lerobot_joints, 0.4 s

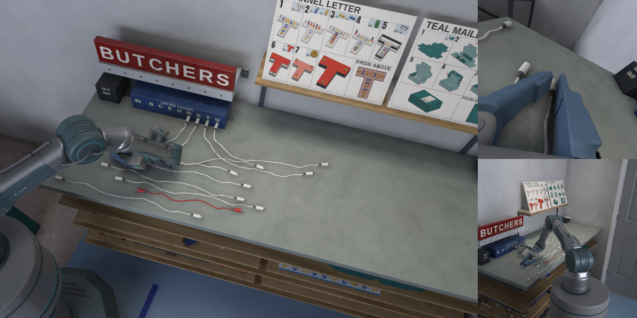R joints 47 70 73 49 94 19, 521 -242 19, 16 93 -34, 98 -11 17, 10. Torso joints 167. Base. Camera -294 -729 1255, 57 1 -82, 12 -99 7
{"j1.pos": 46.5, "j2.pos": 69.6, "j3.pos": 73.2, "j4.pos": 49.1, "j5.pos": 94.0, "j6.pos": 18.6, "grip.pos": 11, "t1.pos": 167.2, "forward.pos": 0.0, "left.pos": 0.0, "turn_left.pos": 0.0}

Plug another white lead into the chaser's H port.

{"j1.pos": 49.7, "j2.pos": 62.9, "j3.pos": 79.4, "j4.pos": 55.5, "j5.pos": 89.8, "j6.pos": 21.9, "grip.pos": 0, "t1.pos": 167.2, "forward.pos": 0.0, "left.pos": 0.1, "turn_left.pos": 0.0}
